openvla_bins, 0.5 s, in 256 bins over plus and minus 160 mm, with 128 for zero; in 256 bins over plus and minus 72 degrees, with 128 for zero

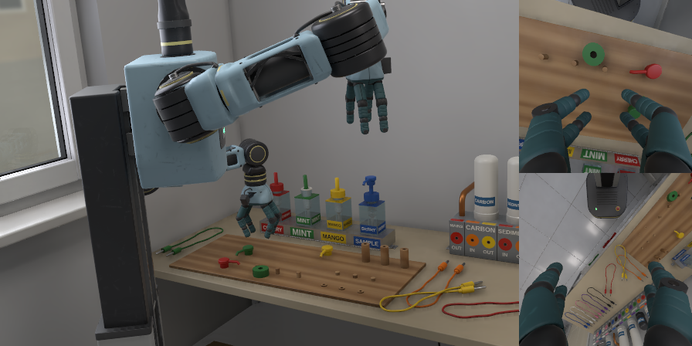R 214 -103 1298, 8 97 23, -8 -23 97, 112, tips 19 -66 131, 19 66 131, -19 66 131, -19 -66 131. L 1 158 1776, 8 97 24, -92 -2 40, 42, tips 19 29 131, 19 -29 131, -19 -29 131, -19 29 132. Base. Camera 1482, -8 -97 -24

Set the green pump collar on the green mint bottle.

128 128 128 128 128 128 255 128 128 128 128 128 128 128 128 128 128 128 128 127 166 93 125 96 120 96 128 128 128 128 128 128 128 128 128 128 128 128 128 128 128
